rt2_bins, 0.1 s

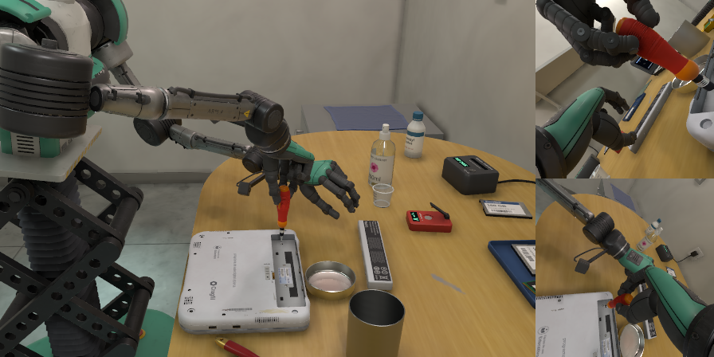R 489 -166 133, -1 -1 -100, 56 83 -2, 14, tips 15 31 124, 23 59 125, 7 63 125, -10 43 56, -22 42 51. L 618 -116 70, 68 -27 -69, -45 59 -67, 44, tips 15 -17 124, 23 -76 125, 6 -76 125, -10 -40 66, -22 -39 59. Camera 439 -1012 574, 2 90 -43, 100 -3 0

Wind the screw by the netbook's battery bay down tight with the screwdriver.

0 128 128 128 129 128 161 254 128 128 128 128 128 128 128 128 128 128 128 128 128 128 128 128 128 128 128 128 128 138 128 128 128 128 128 128 128 128 128 128 128 128 128 128 128
